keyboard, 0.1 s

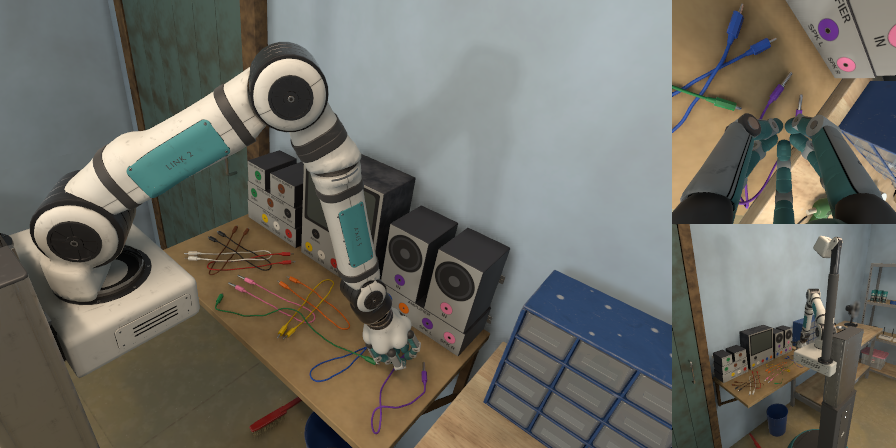R 198 776 660, 44 89 15, 56 -14 -82, 15, tips 0 -16 147, 15 -5 147, 9 12 147, -9 13 147, -15 -5 147. Base. Camera 853, 4 55 83, 100 -7 0

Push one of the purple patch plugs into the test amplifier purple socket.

> a3 f3 s1 i4 x1
